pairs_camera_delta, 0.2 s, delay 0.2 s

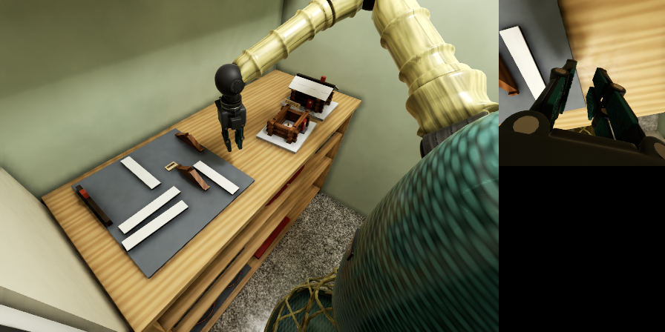R -57 -84 804, -2 68 73, 94 -24 25, 26. Base. Camera 639, 3 -69 -73

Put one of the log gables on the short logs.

position x=-82 y=+41 z=-33 rotation rx=+0.1 ry=-11.8 rz=-11.9 grip=+5 | base forward=+0 left=+0 turn_left=+0.0
